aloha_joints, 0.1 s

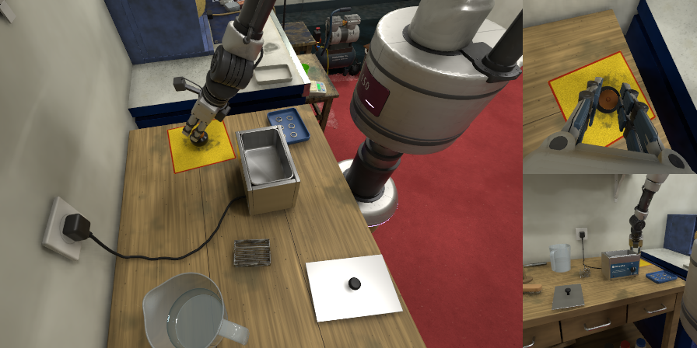R joints -6 63 89 97 -19 117, 661 -21 60, 45 -28 -85, -53 -84 0, 33. Torso joints 158. Camera 588 541 595, -12 -56 -82, -98 21 0
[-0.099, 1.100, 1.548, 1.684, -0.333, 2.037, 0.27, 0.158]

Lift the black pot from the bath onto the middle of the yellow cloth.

[-0.101, 1.114, 1.542, 1.655, -0.333, 2.068, 0.00, 0.158]
